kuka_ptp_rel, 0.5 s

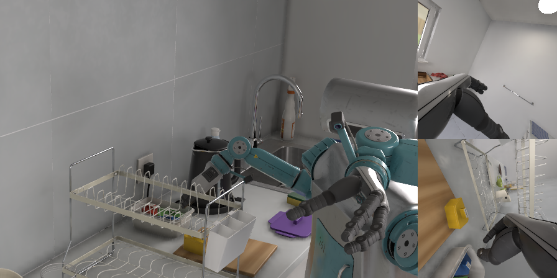R joints -29 41 61 112 -99 71 101, 325 -579 128, 41 -41 -81, 71 71 0, 7, tips 15 31 124, 15 63 125, 6 43 72. L joints 31 130 10 130 -116 92 -20, 387 478 564, 89 30 -34, 27 -95 -13, 96, tips 15 12 123, 21 -106 124, 4 -106 125. Torso joints 327. Base. Camera 750 1255 956, -24 -92 -32, -97 24 5

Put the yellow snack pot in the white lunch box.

R: PTP_REL {A1 -3.01, A2 -9.34, A3 -4.86, A4 16.39, A5 -10.93, A6 -3.12, A7 10.04}
